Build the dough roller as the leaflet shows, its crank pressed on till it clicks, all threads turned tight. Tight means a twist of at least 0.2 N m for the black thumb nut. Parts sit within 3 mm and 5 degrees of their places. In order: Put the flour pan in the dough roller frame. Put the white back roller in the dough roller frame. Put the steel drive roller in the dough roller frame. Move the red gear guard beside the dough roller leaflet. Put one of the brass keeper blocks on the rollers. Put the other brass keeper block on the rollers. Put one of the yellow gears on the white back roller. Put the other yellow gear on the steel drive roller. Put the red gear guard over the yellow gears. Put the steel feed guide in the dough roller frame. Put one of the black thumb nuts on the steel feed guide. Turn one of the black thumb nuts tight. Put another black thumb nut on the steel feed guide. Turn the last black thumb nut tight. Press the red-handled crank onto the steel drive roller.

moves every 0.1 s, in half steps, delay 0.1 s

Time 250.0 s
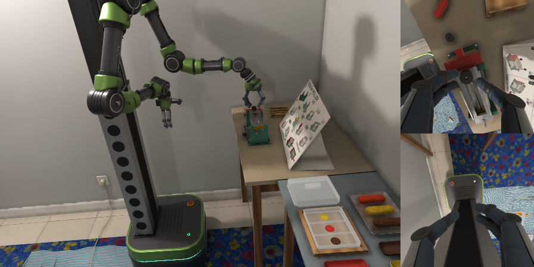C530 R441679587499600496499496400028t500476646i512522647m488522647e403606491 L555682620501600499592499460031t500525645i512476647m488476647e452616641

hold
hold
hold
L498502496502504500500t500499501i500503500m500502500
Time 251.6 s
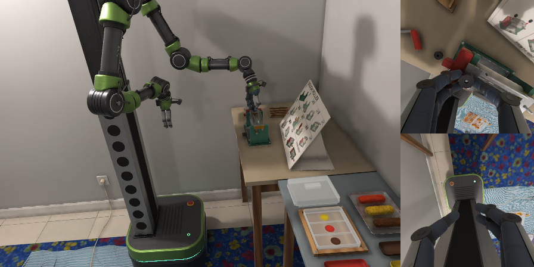C530 R441679587499600496498496400028t500476646i512522647m488522647e403606491 L554685619501600501531501405015t500516644i512482647m488486645e461613642

L498498496500642500500m500516493
L498498496500642500500t500475488
L498496496500644500500
L496496496502644502500
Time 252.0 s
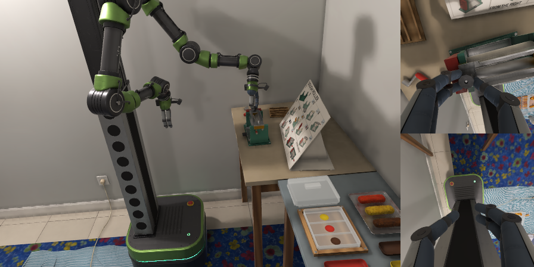C530 R441679587499600496499496400028t500476646i512522647m488522647e403606491 L554685620502600500456501410015t500516644i512482647m488486645e474606641

L496496494502642502500
L494494494502642502500
L492494495502642502500
L492494495504644502500
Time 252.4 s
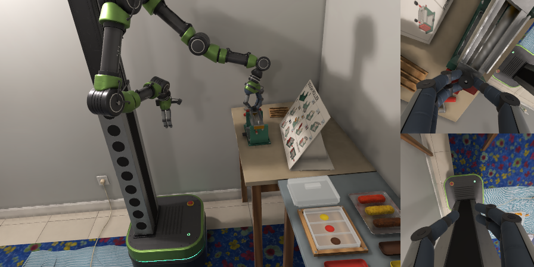C530 R441679587499600496499496400028t500476646i512522647m488522647e403606491 L554685620502600499406502467015t500516644i512483647m488486645e488596636

L494494494504644502500
L494494494504646500500
L496496494504644500500
L496496494504626500500
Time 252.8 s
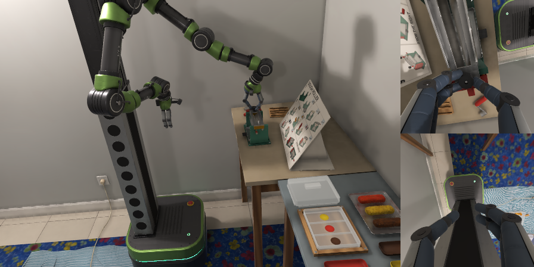C530 R441679587499600496499496400028t500476646i512522647m488522647e403606491 L555685620501600499409502542014t500516644i512483647m488486645e494589629

L496496494504604500500
L495496492504586500500
L495498492504576498500
L495498492504572498500
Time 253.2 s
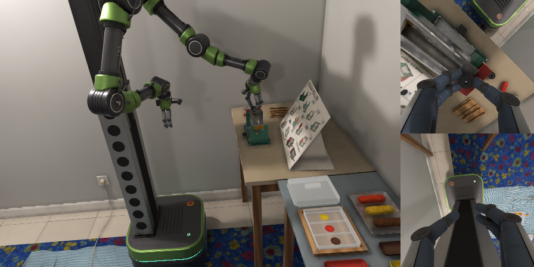C530 R442679587499600496499496400028t500476646i512522647m488522647e403606491 L555685620501600499447501585014t500516645i512483647m488486645e486595627

L495498492502572498500
L496498494502572498500
L496498494502572498500
L494498494504572498500
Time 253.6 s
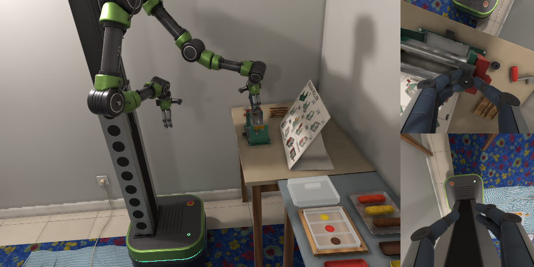C530 R442679587499600496499496400028t500476646i512522647m488522647e403606491 L555685620501600499482501598014t500516645i512483647m488487645e479601627

L493496492504572498500
L494498494504572498500
L494498494502572498500
L494498494502572498500
